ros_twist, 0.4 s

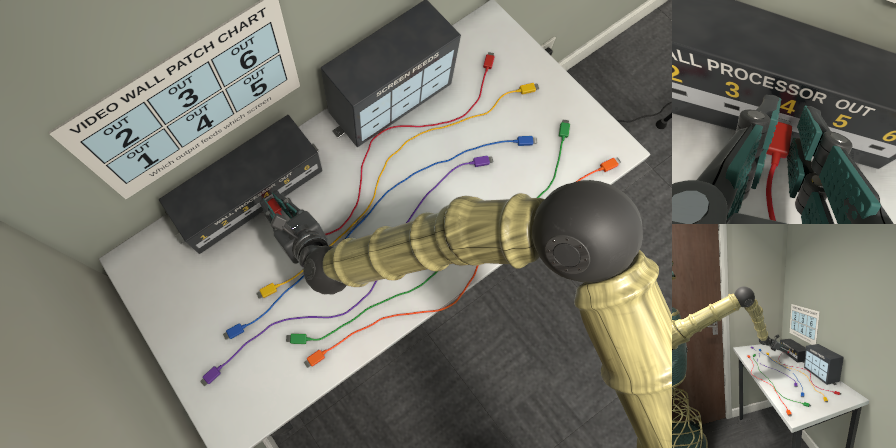R 942 1 70, 87 5 -49, 5 -100 -1, 19. Base. Camera 478 51 1185, 31 -11 -94, -54 -84 -8

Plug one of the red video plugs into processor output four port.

twist: {linear: {x: 0.014, y: 0.000, z: 0.000}, angular: {x: 0.00, y: 0.00, z: 0.00}}
gripper: {position: 0.000}
cmd_vel: {linear: {x: 0.000, y: 0.000}, angular: {z: 0.000}}
